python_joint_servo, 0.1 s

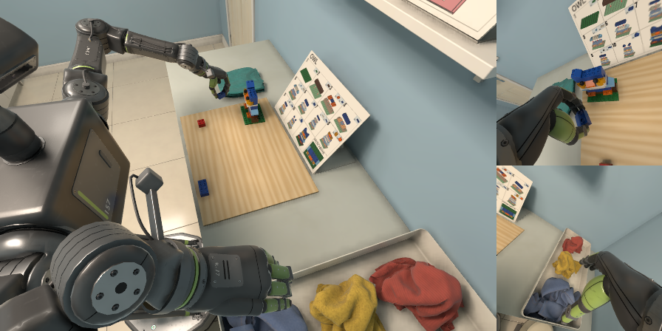R joints 3 124 27 128 -74 64 -127, 369 -261 414, 0 0 -100, 100 0 0, 96, tips 15 -12 123, 21 106 124, 4 106 125, -13 107 122, -28 104 102. L joints 63 100 -78 113 56 -52 61, 384 531 162, 0 -1 -100, -84 -54 1, 26, tips 15 -26 124, 24 -67 125, 7 -67 125, -10 -42 56, -22 -42 51. Torso joints 437. Base. Camera 377 -349 820, 7 59 -80, 99 -16 -3
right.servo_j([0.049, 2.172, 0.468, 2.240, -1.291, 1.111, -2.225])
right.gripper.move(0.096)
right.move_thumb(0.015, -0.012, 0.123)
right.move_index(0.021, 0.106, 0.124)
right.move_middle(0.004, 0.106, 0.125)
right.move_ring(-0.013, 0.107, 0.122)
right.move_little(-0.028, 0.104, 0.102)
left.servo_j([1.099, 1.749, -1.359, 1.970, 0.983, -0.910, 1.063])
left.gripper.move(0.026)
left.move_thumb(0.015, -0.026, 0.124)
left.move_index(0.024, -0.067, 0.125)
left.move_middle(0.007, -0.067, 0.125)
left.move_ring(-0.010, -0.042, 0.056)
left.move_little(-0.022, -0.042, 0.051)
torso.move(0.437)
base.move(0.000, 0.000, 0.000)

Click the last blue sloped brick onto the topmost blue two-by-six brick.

left.servo_j([1.117, 1.636, -1.285, 1.838, 1.096, -0.906, 0.821])
left.gripper.move(0.011)
left.move_thumb(0.018, -0.057, 0.112)
left.move_index(0.022, -0.050, 0.120)
left.move_middle(0.005, -0.051, 0.119)
left.move_little(-0.021, -0.041, 0.052)
